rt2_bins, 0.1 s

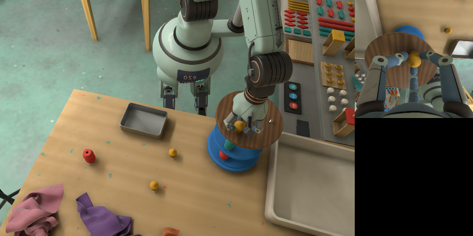R 462 54 281, 0 0 -100, -75 -66 0, 28, tips 0 -22 146, 19 11 146, -19 11 146. Base. Camera 828 -226 962, -51 12 -85, 13 99 6

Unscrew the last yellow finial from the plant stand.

0 128 128 128 128 128 160 233 128 128 128 128 128 128 128 128 128 128 128 128
